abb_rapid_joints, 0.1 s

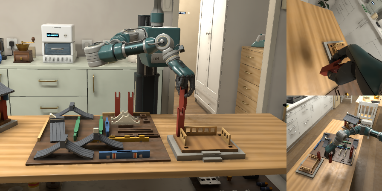R joints 78 44 -70 102 68 -71 26, 588 -78 165, -1 -1 -100, 86 51 -1, 19, tips 16 29 124, 24 63 125, 6 63 125, -11 43 56, -22 42 51. Torso joints 637. Base. Camera 1736 -651 480, -92 31 -25, 32 95 3
MoveAbsJ [78.5,43.7,-70.4,102.0,67.8,-70.6,26.3], vmax, fine, tool0;
g_MoveTo 19.2;
Set_thumb [15.9,28.6,124.1];
Set_index [24.3,62.6,125.4];
Set_middle [5.9,63.1,124.6];
Set_ring [-10.5,42.9,56.0];
Set_little [-22.1,41.7,50.8];
Set_torso [637.5];
Set_base [0.0,0.0,0.0];

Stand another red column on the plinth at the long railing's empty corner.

MoveAbsJ [79.7,36.2,-71.7,94.4,61.5,-72.1,33.2], vmax, fine, tool0;
g_MoveTo 4.8;
Set_thumb [17.3,42.9,120.0];
Set_index [22.8,54.5,122.7];
Set_middle [5.6,56.8,122.1];
Set_ring [-10.7,43.2,56.0];
Set_little [-21.6,41.2,51.1];
